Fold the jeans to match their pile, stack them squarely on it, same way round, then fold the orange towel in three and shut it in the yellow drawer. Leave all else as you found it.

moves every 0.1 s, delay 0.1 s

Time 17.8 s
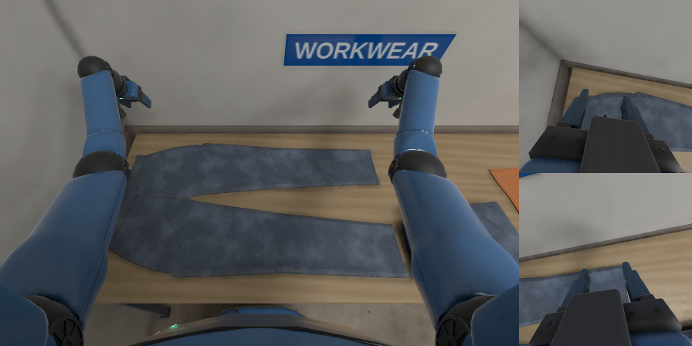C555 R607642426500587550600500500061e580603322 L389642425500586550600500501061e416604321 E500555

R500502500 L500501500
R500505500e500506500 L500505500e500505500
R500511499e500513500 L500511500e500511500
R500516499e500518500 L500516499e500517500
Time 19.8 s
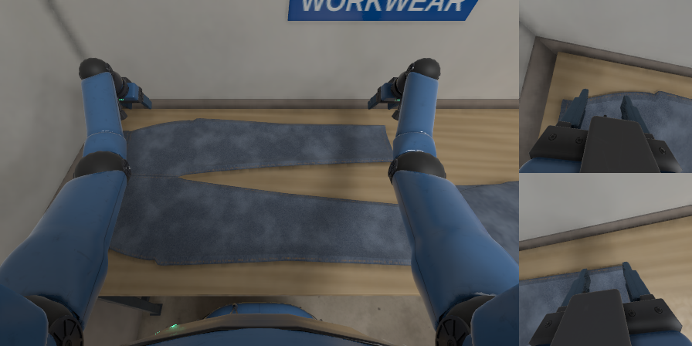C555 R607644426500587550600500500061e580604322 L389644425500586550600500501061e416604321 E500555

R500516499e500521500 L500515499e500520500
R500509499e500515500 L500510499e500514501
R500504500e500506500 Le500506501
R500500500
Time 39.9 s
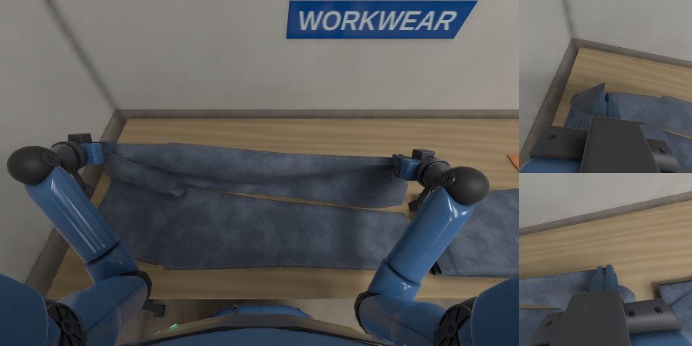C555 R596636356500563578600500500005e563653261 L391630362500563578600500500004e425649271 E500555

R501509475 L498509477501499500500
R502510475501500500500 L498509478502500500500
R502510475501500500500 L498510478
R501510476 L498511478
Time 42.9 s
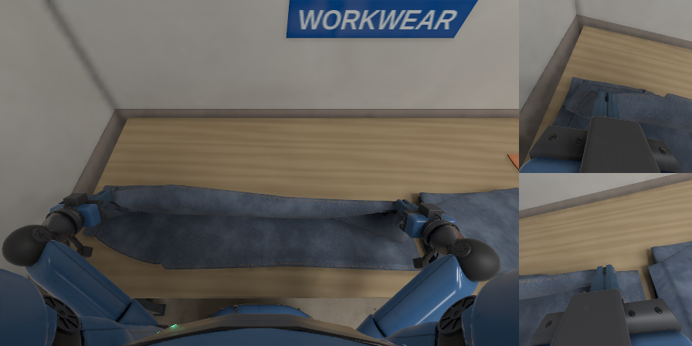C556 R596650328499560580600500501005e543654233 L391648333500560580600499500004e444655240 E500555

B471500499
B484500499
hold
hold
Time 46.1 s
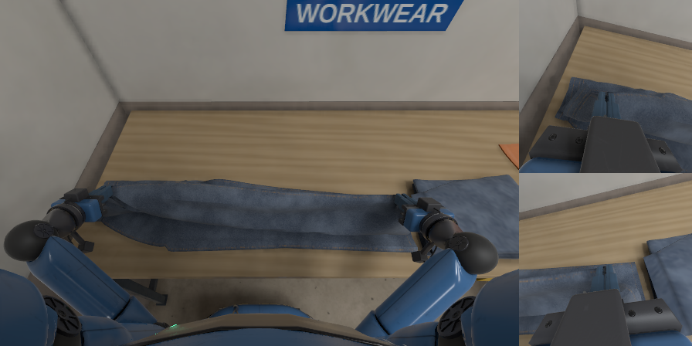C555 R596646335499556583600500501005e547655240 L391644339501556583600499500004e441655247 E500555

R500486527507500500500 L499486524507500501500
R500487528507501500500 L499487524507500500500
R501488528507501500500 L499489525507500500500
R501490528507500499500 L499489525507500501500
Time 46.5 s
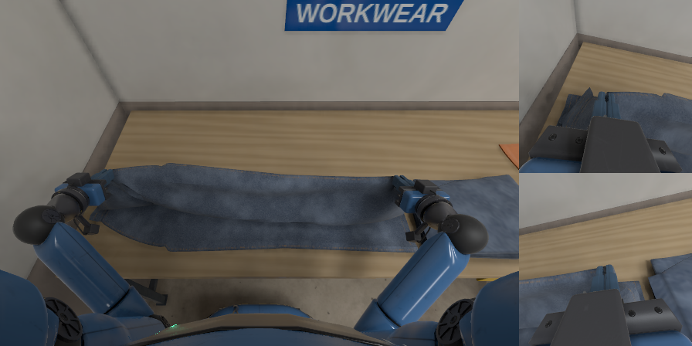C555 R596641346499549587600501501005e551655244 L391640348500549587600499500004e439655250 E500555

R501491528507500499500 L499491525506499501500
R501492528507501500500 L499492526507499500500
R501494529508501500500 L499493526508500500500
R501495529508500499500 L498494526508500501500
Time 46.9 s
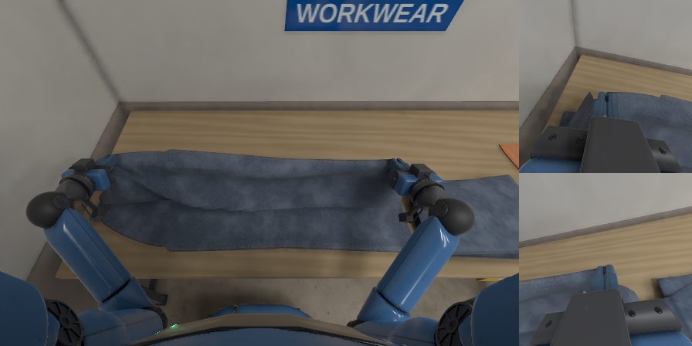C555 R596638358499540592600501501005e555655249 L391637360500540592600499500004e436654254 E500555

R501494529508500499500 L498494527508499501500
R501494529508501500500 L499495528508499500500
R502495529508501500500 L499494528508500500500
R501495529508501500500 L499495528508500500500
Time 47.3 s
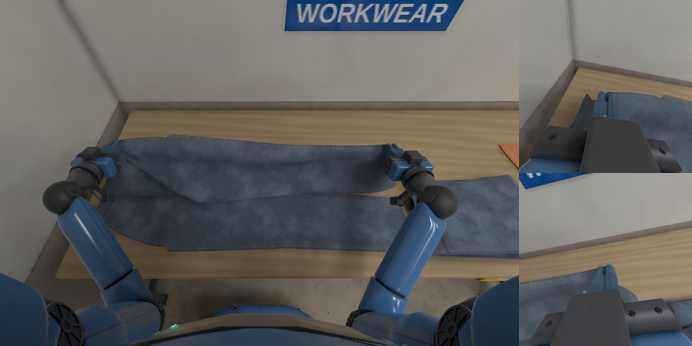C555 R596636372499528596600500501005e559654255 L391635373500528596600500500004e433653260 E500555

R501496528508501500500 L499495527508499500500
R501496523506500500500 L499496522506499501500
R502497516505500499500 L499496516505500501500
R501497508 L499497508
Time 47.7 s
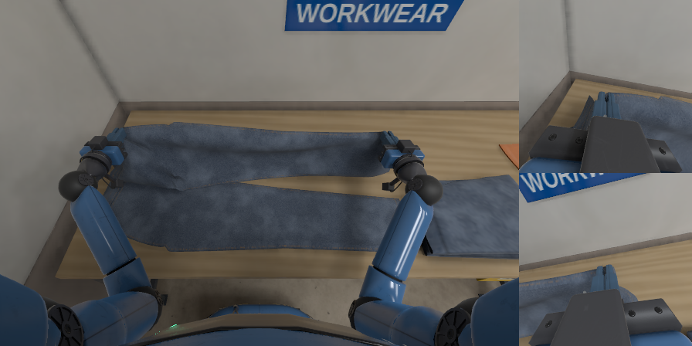C555 R596635383499520598600501501005e561653260 L391634383500520598600500500004e432652264 E500555

R501498502501501500500
hold
hold
hold
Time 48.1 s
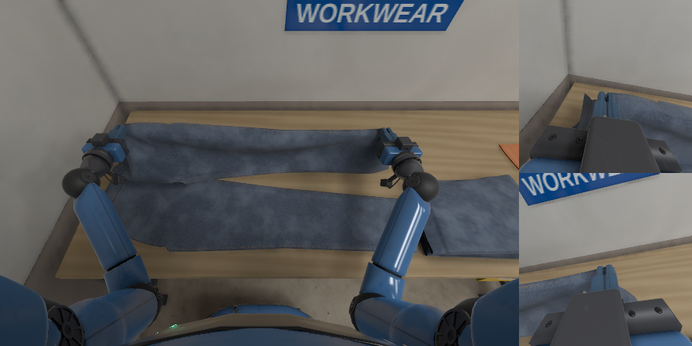C555 R596635385499518598600500501005e561653261 L391633385500518598600500500004e431651265 E500555

hold
R501498501 L499498502 B498500500
R501498503 L499498504 B496500500
R502498505 L499498505 B494500500
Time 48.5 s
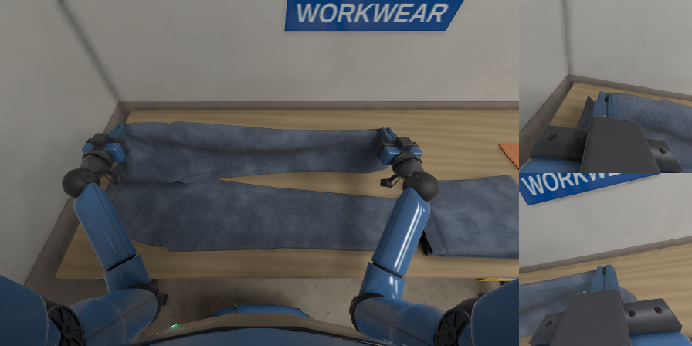C555 R596635385499518598600500501005e561653261 L391633386500518598600500500004e431651265 E500555

R502498507 L498498506 B493500500
R501498509 L498498509 B490500500
R501498511 L499498511 B488500500
R501498513 L499498512 B487500500
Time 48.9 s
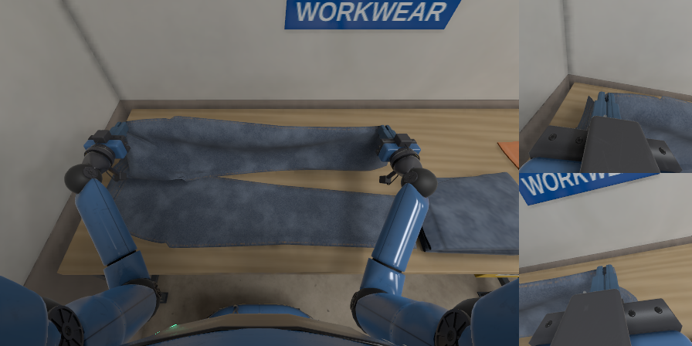C555 R596635389499518598600500501005e562652264 L391634389500518598600500500004e430651267 E500555

R501497513 L499498513 B487500500
R501498514 L499498515 B485500500
R502498516 L498498515 B485500500
R501498515 L498498514 B485500500
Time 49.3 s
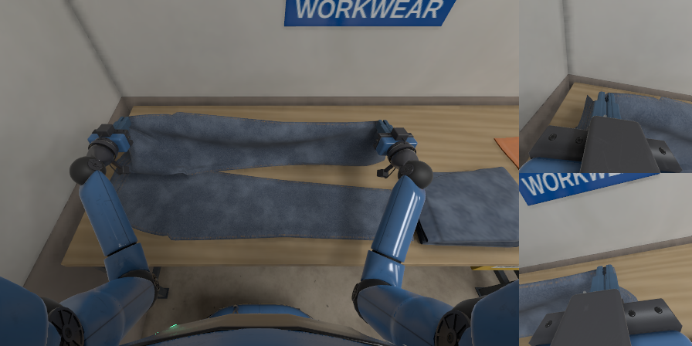C555 R596635395499518598600500501005e564651268 L391633395500518598600500500004e428649272 E500555

R501498515 L499497515 B485500500
R501499514 L499498515 B485500500
R502497513 L499498513 B487500500
R502498512 L499499511 B488500500
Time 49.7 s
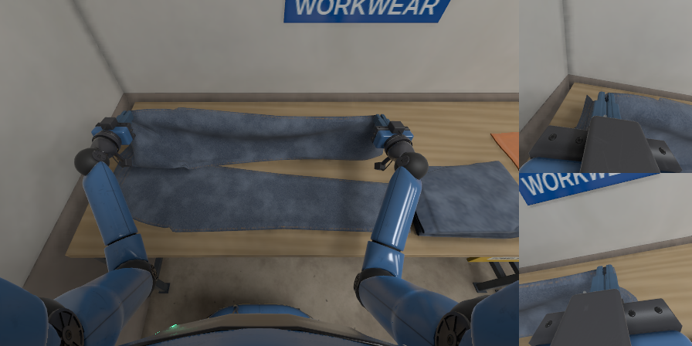C555 R596635401499518598600500501005e565649274 L391633402500518598600500500004e427647277 E500555

R501498511 L498498511 B489500500
R501499509 L498498509 B491500500
R501498506 L499498506 B494500500
R501498504 L499498504 B496500500
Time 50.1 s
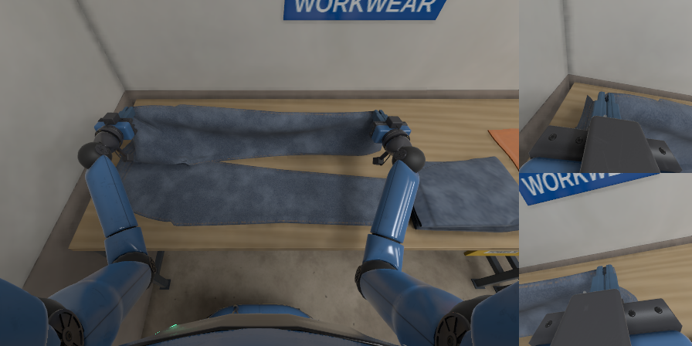C555 R596635406499518598600500501005e566648278 L390633407500518598600500500004e426645281 E500555

hold
R502499501
hold
R502498500
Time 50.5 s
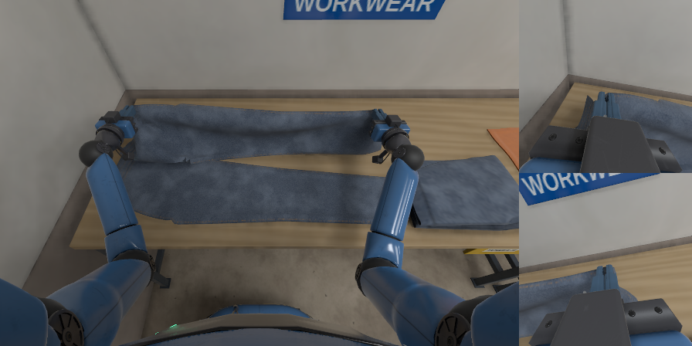C555 R595635407499518598600500501005e566647279 L391633408500518598600500500004e425645282 E500555

hold
hold
R500499499500500500500 L500499499500500500500
hold
hold
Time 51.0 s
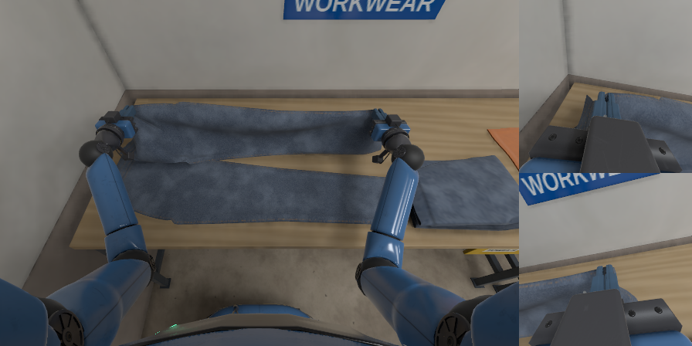C555 R595635407499518598600501501005e567647279 L391633408501518598600500499004e425645282 E500555

hold
hold
hold
hold
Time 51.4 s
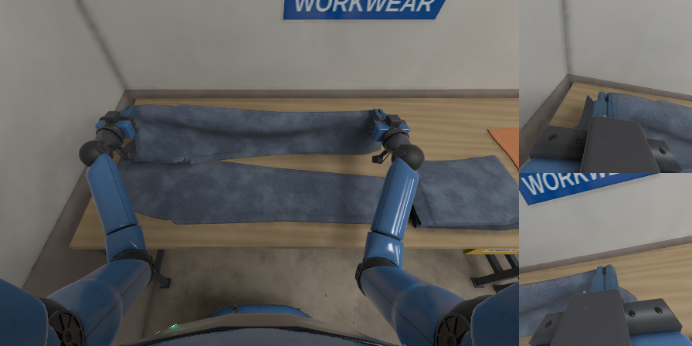C555 R595635407499518598600501501005e567647279 L391633408501518598600500499004e425645281 E500555

hold
hold
hold
hold
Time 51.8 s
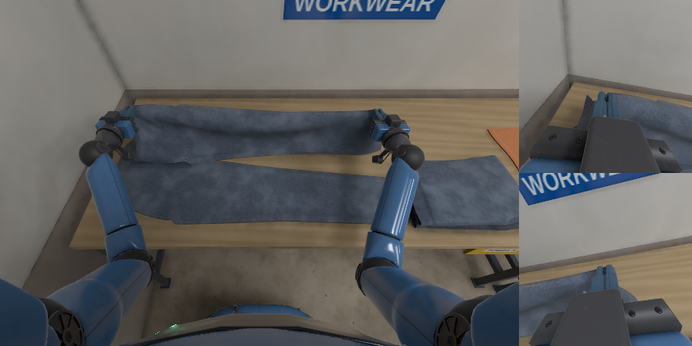C555 R595635407499518598600501501005e567647279 L391633408501518598600500499004e425645281 E500555

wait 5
R501500503 L499500504
R502502508 L498501509
R502504513 L498501514
R502505517 L498502518
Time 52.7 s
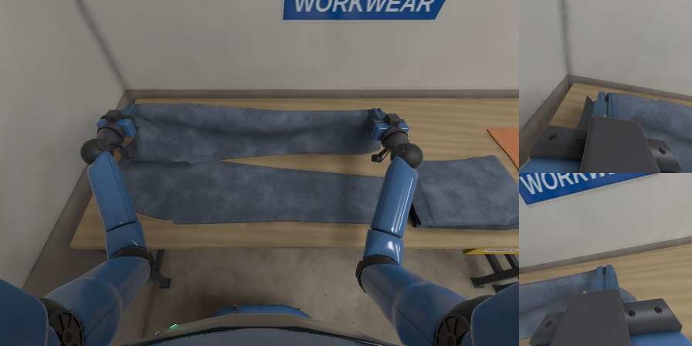C555 R596636410499518598600500501005e567647280 L390634411501518598600500499004e425644283 E500555

R502505518 L497502520
R502505518 L497502521
R503505517 L497502520501499500500
R503505517 L497502519
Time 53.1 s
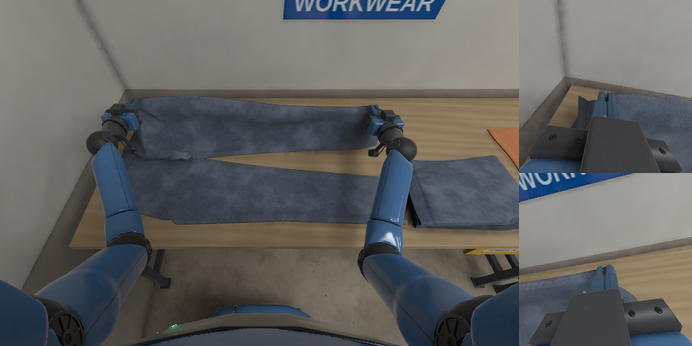C555 R596639418498518598600501501005e568643286 L390636420501518598600500499004e423640290 E500555

R503505517501501499500 L497501519
R503505517 L496501519
R504503514 L496501516
R504502509 L497501511
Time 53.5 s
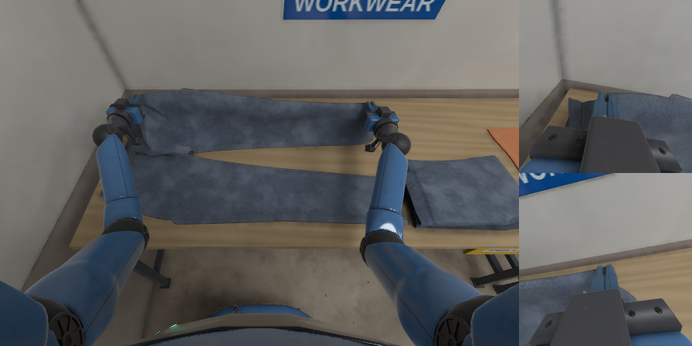C555 R596642425498517598600500502005e570640292 L389637428501518598600499499005e421634296 E500555

R503500504 L497499505
hold
hold
hold
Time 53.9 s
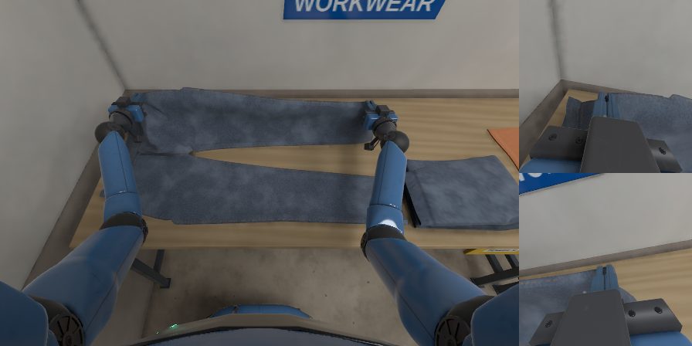C555 R596642427498517598600500502005e570638294 L389638430501518598600499499005e421632299 E500555

hold
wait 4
R503502495 L496500495500498501500
R503507489 L496504490
R504511482499502500500 L496508483
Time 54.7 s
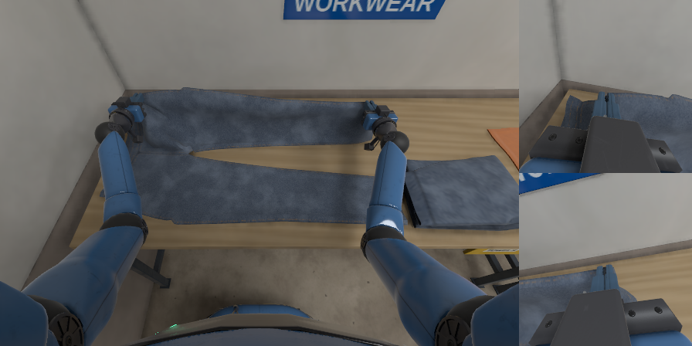C555 R596644426498518598600500502005e570639292 L389638429500518598600500500005e421634297 E500555

R504513478 L496510478500499501500
R504514476 L495511476
R504514475499501499500 L495511477499498501500
R504513474 L495511477
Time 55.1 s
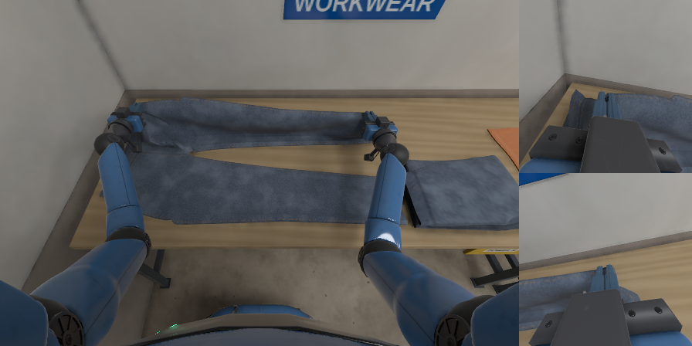C555 R597649418499519598600501501005e568643286 L389643422500519598600500500005e423638292 E500555

R504511475499502499500 L495511476
R504510474499502499500 L496511475499499501500
R504509473499502499500 L496511475
R504508473498501499500 L496511475498498500500
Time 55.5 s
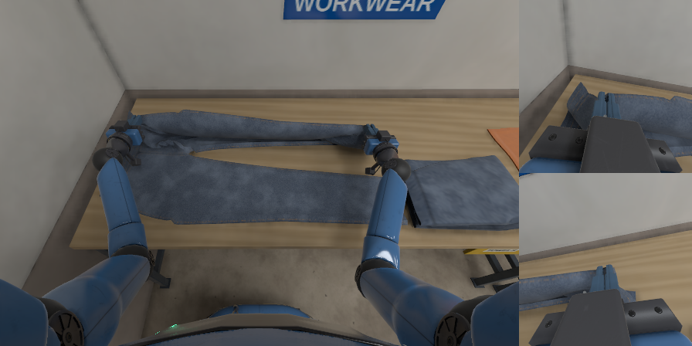C555 R597655407499521598600500501005e566648276 L389648411499521598600500501005e425644283 E500555

R504508473498501499500 L496511475498498500500
R504507472498502500500 L496511476498499501500
R503506472498502500500 L496511476498499501500
R503505472498501499500 L496509475498499501500
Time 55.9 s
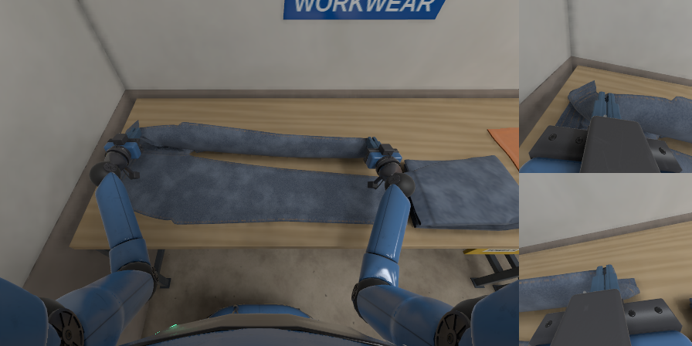C555 R597659396500524597600501500005e563652267 L389654401499524597600500501005e428648274 E500555

R503505471498501499500 L496508474498499501500
R503503471498501499500 L496507474498499501500
R503502471 L496505475
R503502472499501499500 L497504475499499501500
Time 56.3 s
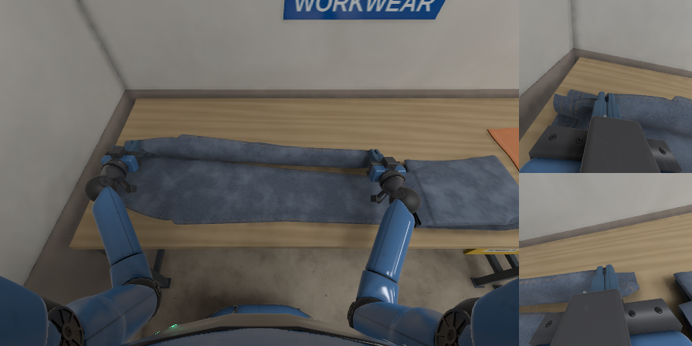C555 R597661384499528596600500501005e559654257 L389658390499527596600500501005e431651266 E500555

R503502472 L496504475499498501500
R503501472499502499500 L497504475499498501500
R503500472499502500500 L497503476499499500500
R502499477499501499500 L496501480499499500500
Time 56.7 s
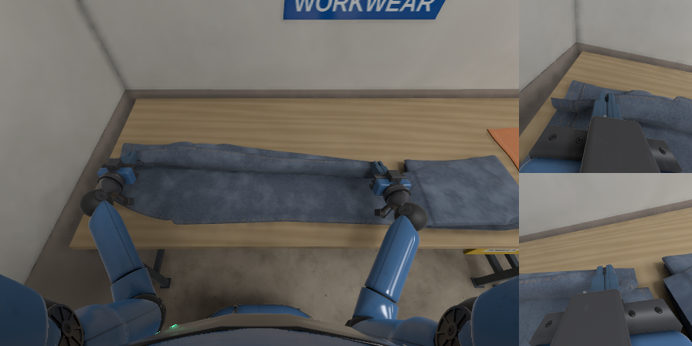C555 R597662372500529596600500500005e555655248 L389660380499529596600500501005e435653258 E500555

R502499484499501499500 L496500486499499501500
R503500491 L497500493
R503499497 L497499498
hold
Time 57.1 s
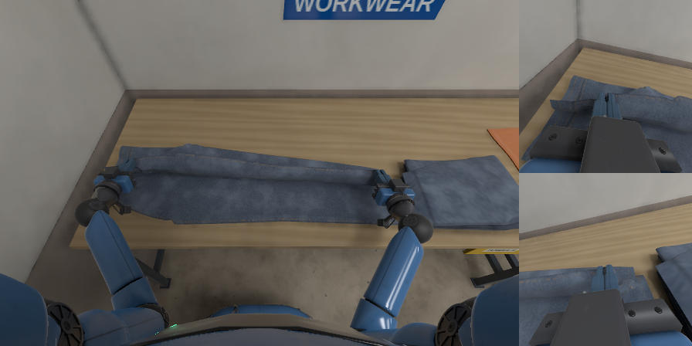C555 R597663364500531595600501500005e551655243 L389661374499531595600500501005e437654254 E500555

hold
hold
hold
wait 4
B496500500
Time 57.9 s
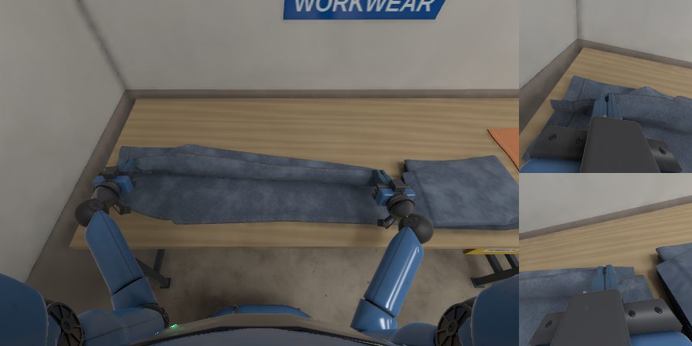C555 R596663364500531595600501500005e551655243 L389661374499531595600500501005e437654254 E500555

B484500500
B472500500
B470500500
B480500500
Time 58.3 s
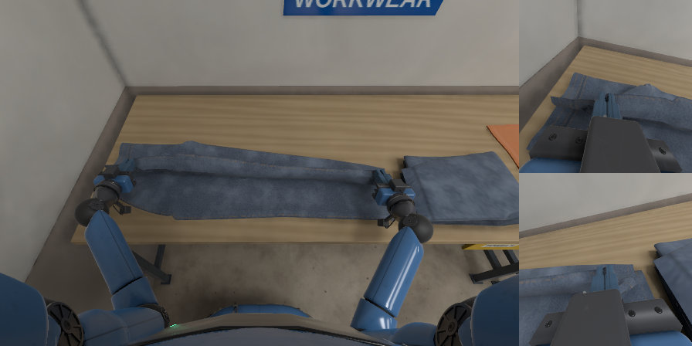C556 R596663363500531595600501500005e551655241 L389662373499531595600500501005e437654252 E500555

hold
hold
hold
hold
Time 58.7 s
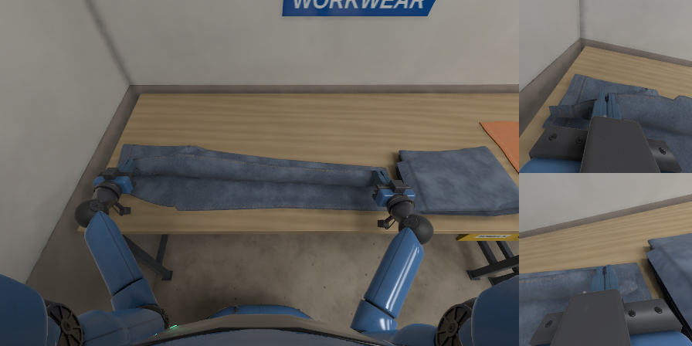C555 R596662365500531595600501500005e551655244 L389661374499531595600500501005e437654255 E500555

hold
hold
L497498498
hold
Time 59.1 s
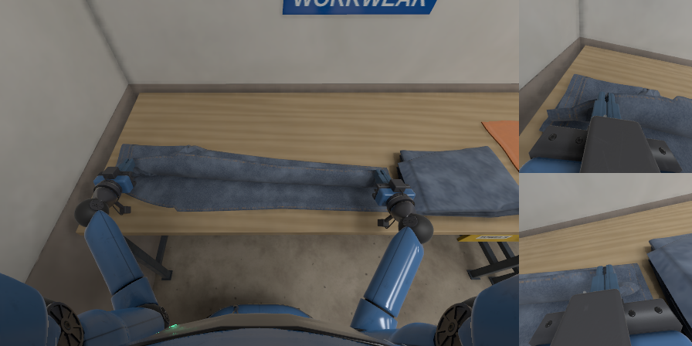C555 R596662365500531595600501500005e551655244 L389661374499531595600500501005e437654255 E500555

hold
hold
R500499499500500500500 L500499499500500500500
R500500496499500500500 L500500496499500500500
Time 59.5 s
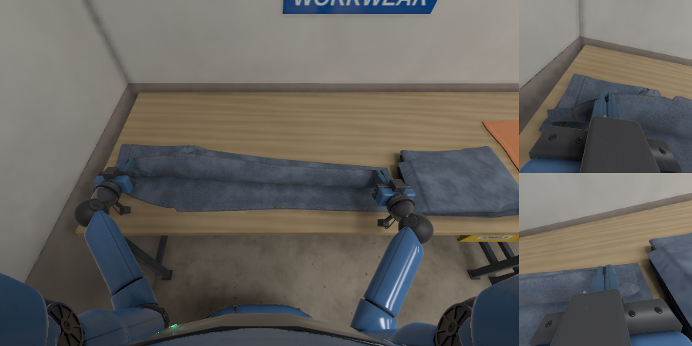C555 R596663364500531595600501500005e551655243 L389661373499531595600500501005e437654254 E500555

R502508484494500499500 L498509486494500500500
R503516471489501499500 L497519475489500500500
R503519464487501499500 L497522469487499501500
R504518465487501499500 L497520470488499501500
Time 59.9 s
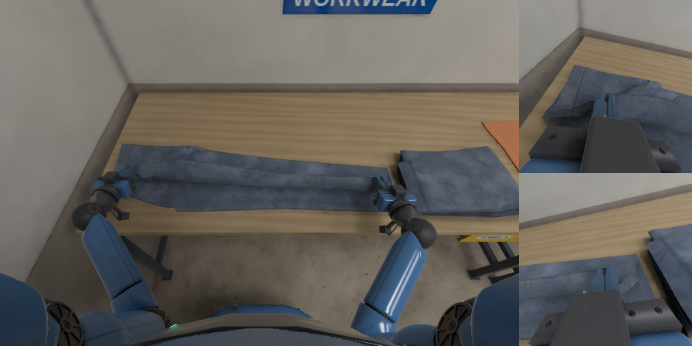C555 R596666358499539592600501501005e549655240 L389666368501539592600499500005e438654252 E500555

R504511478492500499500 L497513481492499501500
R503504492 L497504493
R503500499499501499500
L497500500
